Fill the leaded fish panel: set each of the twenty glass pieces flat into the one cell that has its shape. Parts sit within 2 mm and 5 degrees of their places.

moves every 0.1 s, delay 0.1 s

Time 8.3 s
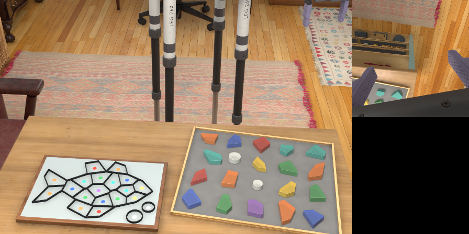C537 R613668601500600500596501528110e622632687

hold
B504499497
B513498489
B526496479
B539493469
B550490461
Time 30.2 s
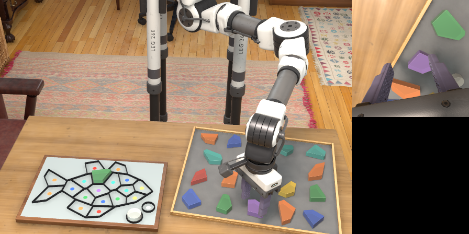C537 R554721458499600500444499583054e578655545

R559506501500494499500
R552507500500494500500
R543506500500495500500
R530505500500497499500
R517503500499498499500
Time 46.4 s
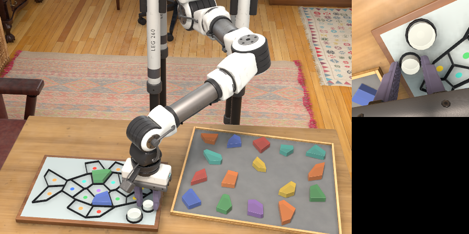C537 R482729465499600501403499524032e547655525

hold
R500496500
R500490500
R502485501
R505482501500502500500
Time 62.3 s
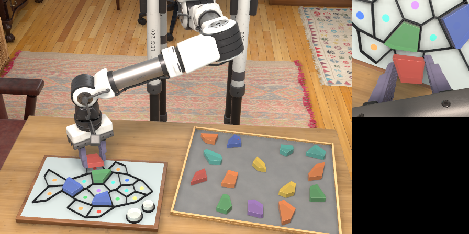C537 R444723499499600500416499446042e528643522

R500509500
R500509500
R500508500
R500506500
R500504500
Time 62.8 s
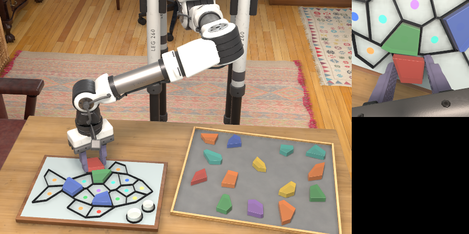C537 R444728499498600500416499446042e528646522

R500503500
hold
hold
R500500500
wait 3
R500500500500500500510
R500500500500500500506
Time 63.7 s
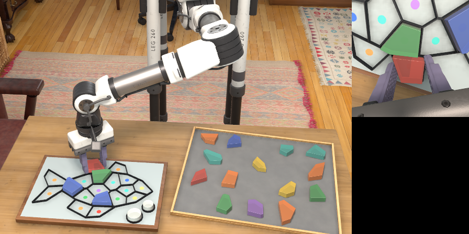C537 R444728499498600500416499446042e528646522

hold
hold
hold
hold
R500498500
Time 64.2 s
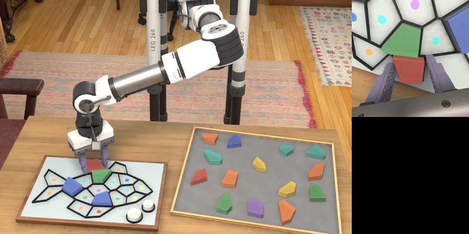C537 R444728499498600500416499446048e528646522

R500493500
R501487500
R505483500
R513484501500500500486
R527490501
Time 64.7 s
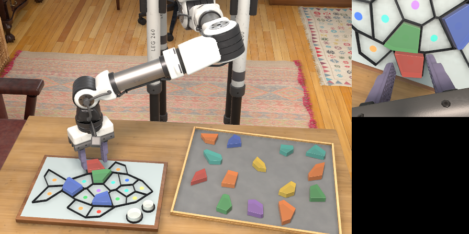C537 R445723499498600500416499447048e531642523

R541495502
R554496502
R561496502501501499500
R564498502
R564500503
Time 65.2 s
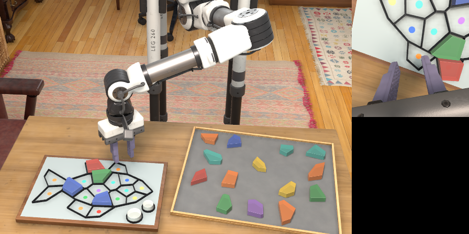C537 R471720501499600500415499447034e555637532

R565500503
R565500503
R565500502e544499537
R565501502500501499500e541501539
R565501503
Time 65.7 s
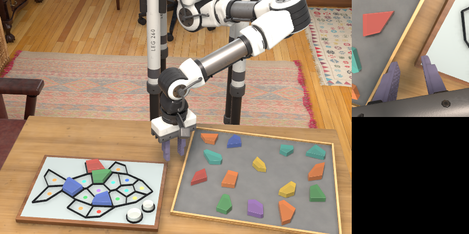C537 R505720502499600500415499447034e580636552

R565502503
R564504503
R564506502
R562507502
R556507502500501499500
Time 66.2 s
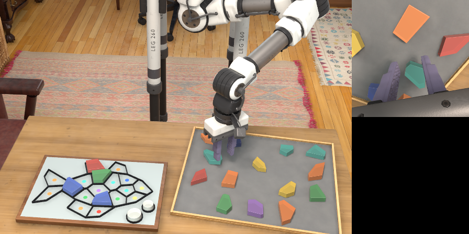C537 R539722504499600500414499448034e594637573

R546506502
R535505501
R521504501
R510503500
R503501500
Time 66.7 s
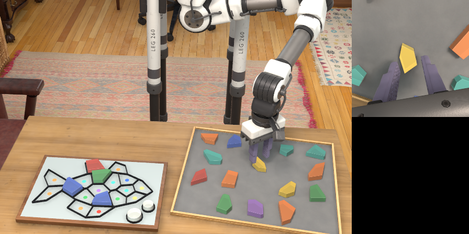C537 R558725505500600500414500449034e598639581

R501500500
hold
hold
R499503499
R499507499
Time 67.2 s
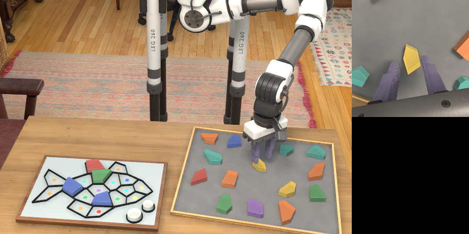C537 R559725505500600500414500449034e598639581

R499510500501500500500
R500511500
R500510500
R500508500
hold
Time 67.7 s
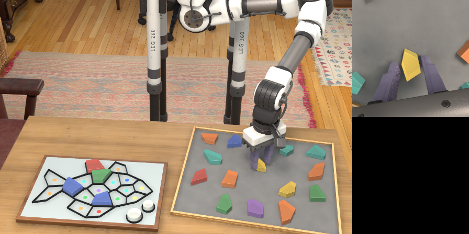C537 R558730505500600501414500449034e598641579

R500502500
R500500500500500500483
hold
hold
hold
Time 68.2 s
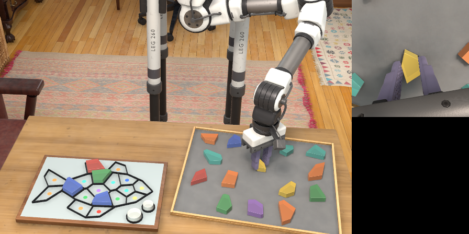C537 R558731505500600501414500449025e598642579

hold
hold
R500494500500500500490
R499488500
R496482499500502500500
R491479497500505500500
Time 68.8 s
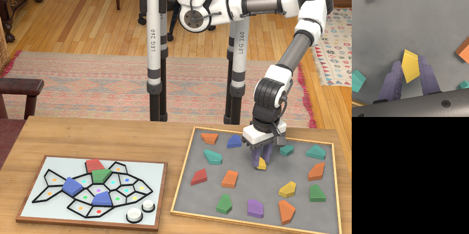C537 R558726505500600501414500450025e598639580

R478481492500510500500
R464485487500516500500
R450490482500522500500
R441493478500526500500e479507456
R437497477500528500500
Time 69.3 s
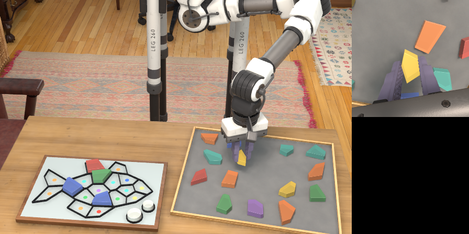C537 R537719497500600501402501480025e591638565

R436499477500528501500
R436501477500529501500
R435502477499529501500
R436504477499529500500
R436506477500528500500
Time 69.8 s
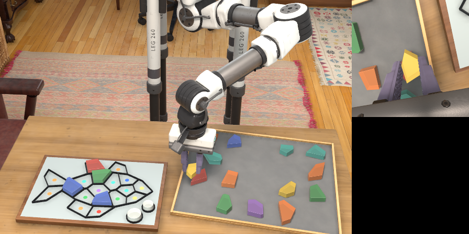C537 R504719485500600500405500532025e571644541

R438507478500527500500
R442507479499526501500
R451506482499522501500
R462505486499517501500
R476504491499511500500
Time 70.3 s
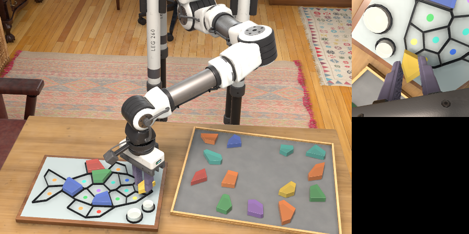C537 R476723474500600501427499569025e548650526

R488503495499506500500
R496501498
hold
hold
R500503499501500500500
R500506498
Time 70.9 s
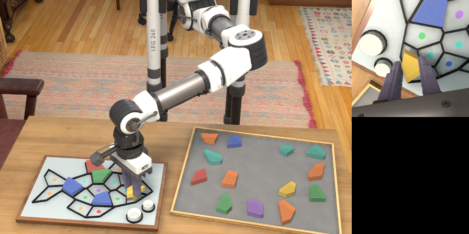C537 R472724473500600500431500573025e545652524

R500508499
R500508499
R500507500
R500506500
R500504500
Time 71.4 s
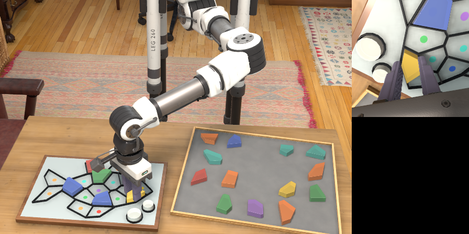C537 R472728472500600501431499573025e544654524

R500502500
hold
hold
R500502500500500500510
R500502500500500500505
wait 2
R500496500
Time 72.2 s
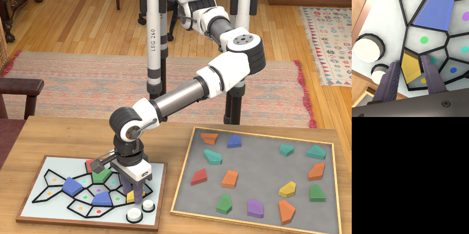C537 R472729472500600500431500573032e544654524

R500490500
R502485501
R506482502500501500500
R515484506500504500515
R527492513501507500500
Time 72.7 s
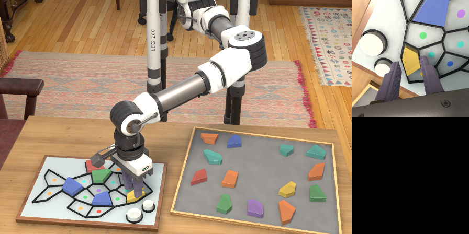C537 R474722473500600500432500573030e547650526

R541497518501510500500
R552497522500512500500
R558496526500514500500
R560498527501514500500
R561500527501515500500
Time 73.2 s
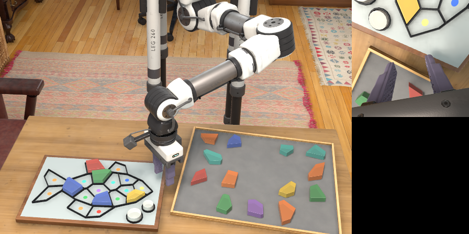C537 R499720485500600500449500586045e572647540

R561500527501515500500
R561500527501515500500
R561500527501515500500e539501550
R561501527500515500500e535504552
R561502527500514500500
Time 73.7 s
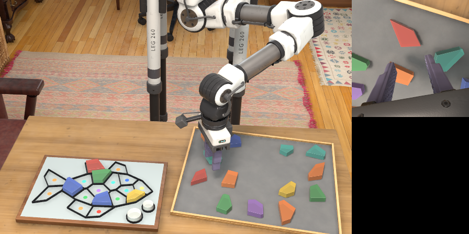C537 R531720499500600500474500597045e593647566

R561503527501514500500
R561504527501515499500
R559505526501515499500
R557506526500514500500
R551506523500512500500
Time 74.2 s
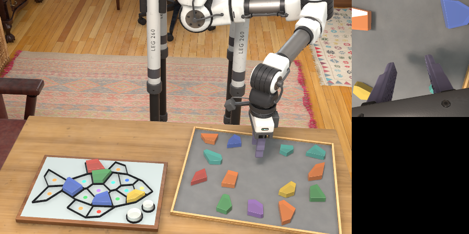C537 R562722514500600500501500600045e604648595

R542506519500510499500
R529505513501507499500
R517504507501504500500
R509502503
hold
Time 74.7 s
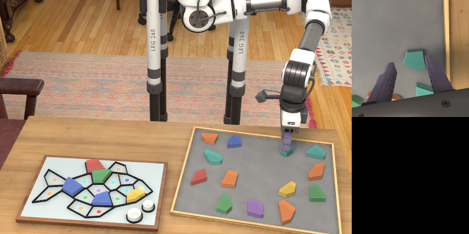C537 R579725521500600500514500599045e605649605

hold
hold
R500504500500501499500
R500508500499501499500
R500510501
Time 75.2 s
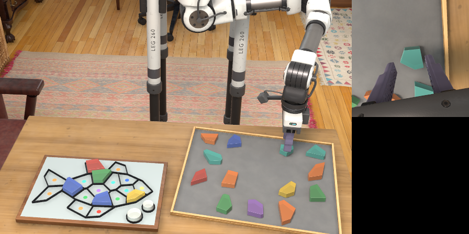C537 R579726522501600500515500599045e605650605

R500511501
R500510500
R500509500
hold
hold
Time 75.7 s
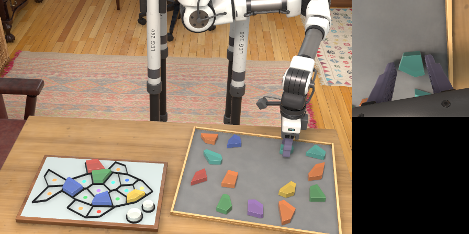C537 R579731522501600500515500599045e606652605

hold
R500500499500500500483
hold
R500500500
hold
hold
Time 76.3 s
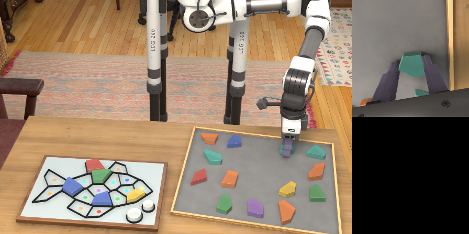C537 R579731522501600500515500599036e606652605

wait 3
R500494500
R499488500
R497481499500498500500
R492478497500494500500
R481480492500487500500
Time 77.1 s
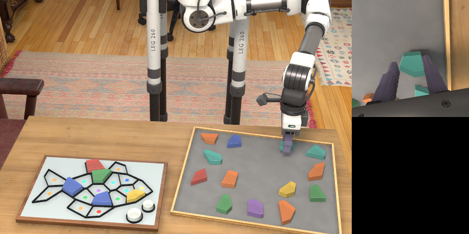C537 R579725521501600500513500599036e605648605

R468485488500479500500
R456489484500471500500
R448492482500466501500
R445496481500464501500
R444499480500463500500
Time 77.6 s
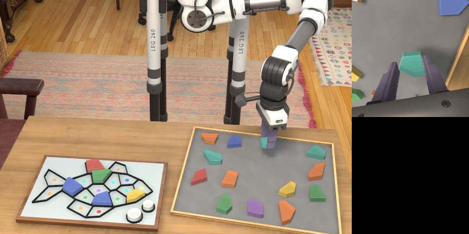C537 R558718514500600500466500594036e601643587

R444500480499462500500
R444500480499462500500
R444500480500462501500
R443500480500462501500
R443500480499462500500
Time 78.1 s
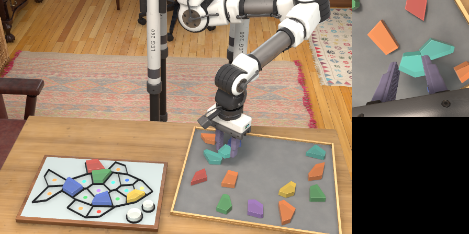C537 R528718503500600501414499551036e589640561

R444500480499462500500
R444500480500462500500
R444502480500462500500
R444503480499462500500
R444505480499463500500
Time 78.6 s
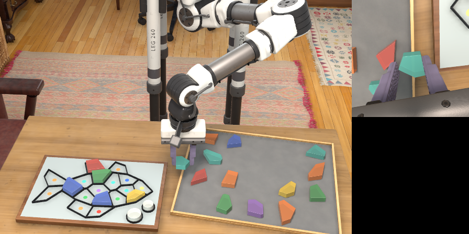C537 R498719492500600501401500485036e567638539

R446506480499464500500
R449507481500466500500
R457506485500471501500
R467506489499477501500
R479504492499485500500
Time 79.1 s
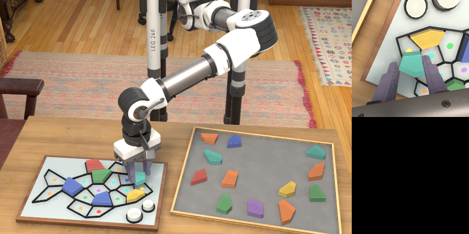C537 R474722483499600502424500435036e548640528

R489503496500492500500
R496501498
hold
hold
hold
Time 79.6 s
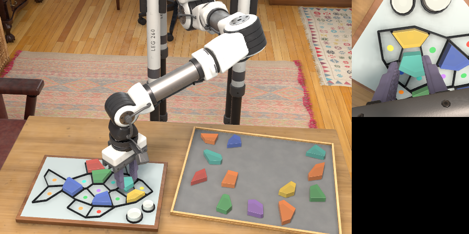C537 R468723480499600501435500424036e542642526

R500504501
R500507501499499500500
R500509501
R500509500
R500508500
R500506500
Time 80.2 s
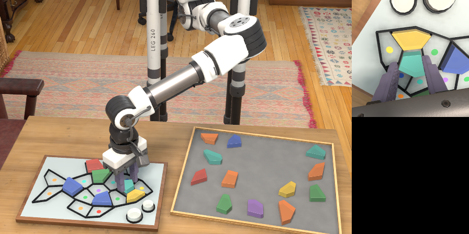C537 R468727481499600500435499424036e542643525

R500504500
R500503500
hold
hold
R500502500500500499510
R500502500500500499506
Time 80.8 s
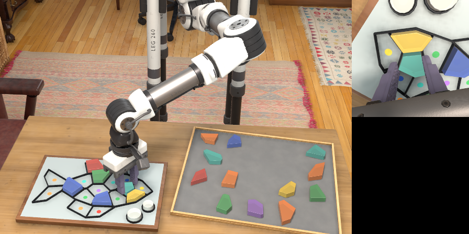C537 R468728481498600500435499424036e542644525

hold
hold
R500496500
R500490500
R502485500
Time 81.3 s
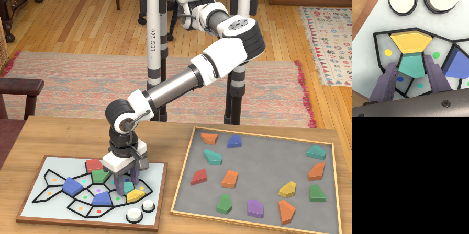C537 R468728481499600500435500424042e542643525

R506482500
R516484500500499500519
R531491500e527496511
R546496500500498500500
R558497501501497500500
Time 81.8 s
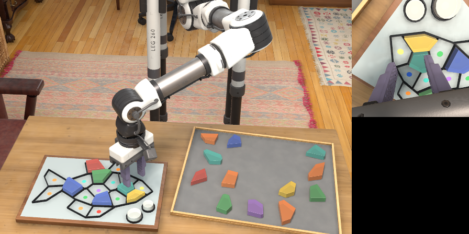C537 R478721481499600500436500423047e552639530

R565496501501497500500
R568498501500497500500
R568500501500496500500
R568501501500496499500
R568501501501497499500
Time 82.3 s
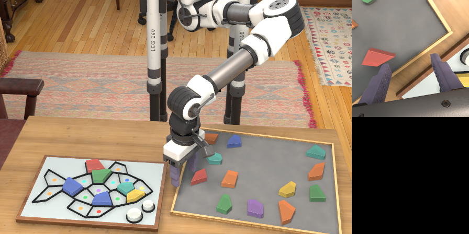C537 R512720482499600500441499419061e574637546

R568501501501497499500
R568502500500497500500
R568504500500497500500
R567506501500497499500
R564507501500497499500
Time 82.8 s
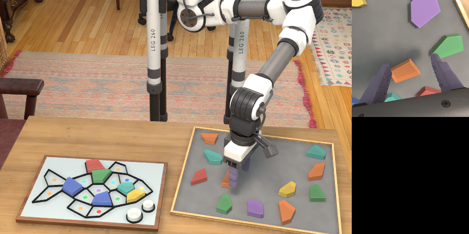C537 R548721482499600500446500416061e588638561

R557507501500497499500
R547506501500497499500
R533505500
R519503500500499500500
R508502500
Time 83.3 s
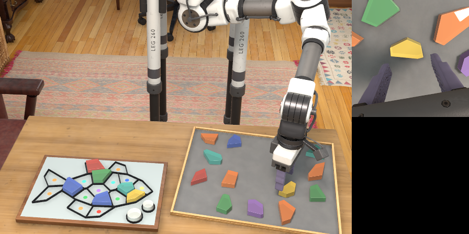C537 R573724483500600500449500414061e593641567

R503501500
hold
hold
R499503499
R499507499
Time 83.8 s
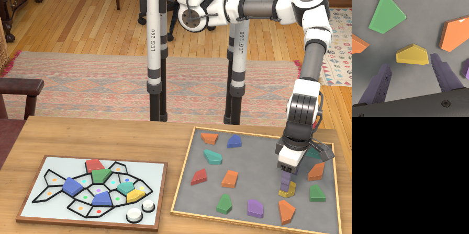C537 R574725483500600500450500414061e593642567

R499510499
R499510499
R499509500
R499508500
hold
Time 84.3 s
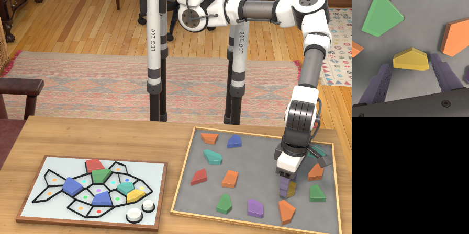C537 R574730483500600500450500414061e593644566

R500502500
hold
R500500500500500500483
hold
hold
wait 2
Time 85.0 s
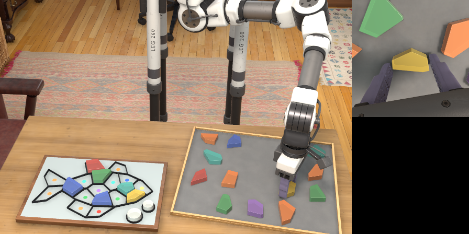C537 R574730483500600500450500414052e593644566

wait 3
R500494500500500500490
R500488500
R497481500500502500500
R491478500500505500500
R478480500500511500500e497492499
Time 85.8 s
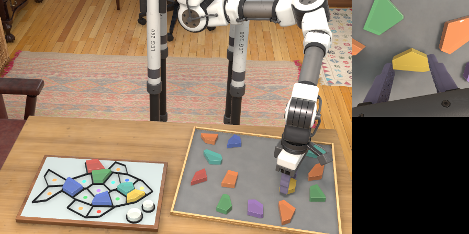C537 R573725483500600500448500415052e592641567

R466485501500517500500
R453490501500523500500
R444493500500527500500
R439496500500529500500
R439499501500530501500
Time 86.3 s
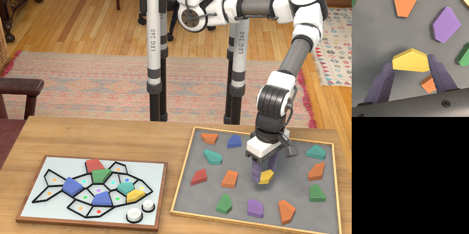C537 R550719483501600500420500440052e587638560

R439500501500530501500
R439500501500530501500
R438500501500530500500
R439502501500530500500
R439504501500530501500
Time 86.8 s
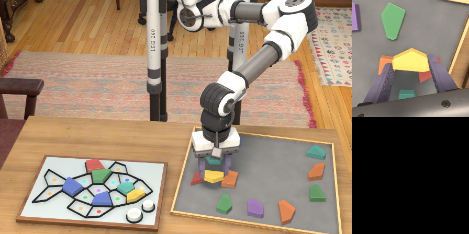C537 R521718483500600499401500486052e579640549

R439505501500530501500
R441506501500529500500
R444507501500527500500
R453507501500523501500
R464506500500518501500
